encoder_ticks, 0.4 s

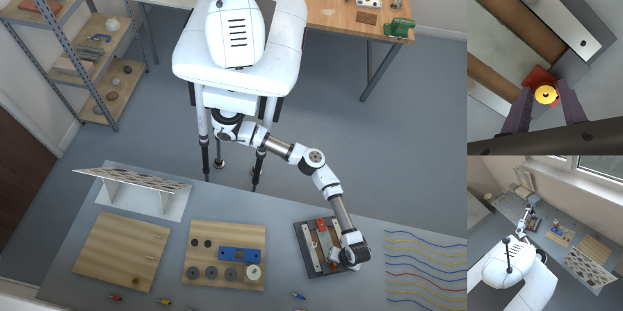R joints -85 86 90 58 94 87 -141, 615 546 68, 0 0 -100, 22 98 0, 34. Torso joints 677. Base. Camera 888 141 1284, -48 -8 -87, -22 98 3
1085,3022,3075,2711,3116,3042,440,34,677,0,0,2048

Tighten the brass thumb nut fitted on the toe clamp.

1087,3021,3073,2708,3117,3045,161,0,677,0,0,2048
